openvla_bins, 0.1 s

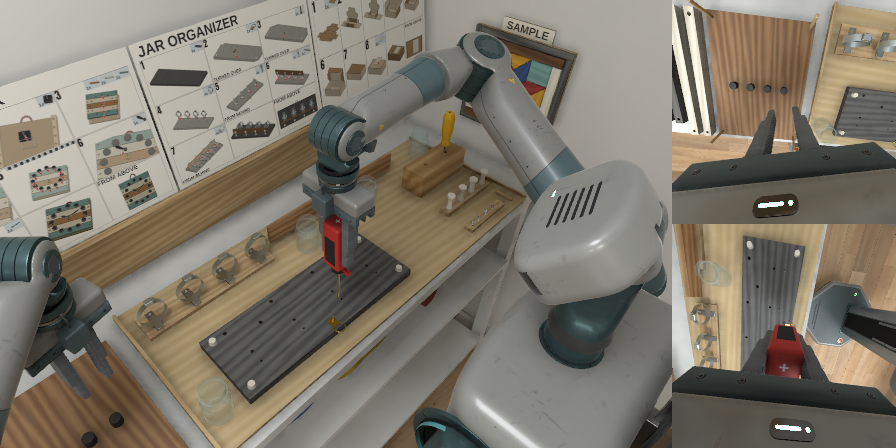R 4 51 928, 1 72 69, 69 49 -52, 42. L -377 240 771, 0 73 68, 51 -58 63, 31. Base. Camera 887, 0 -73 -68

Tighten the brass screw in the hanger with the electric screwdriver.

126 134 131 128 128 128 3 128 128 128 128 128 128 62 128 128 128
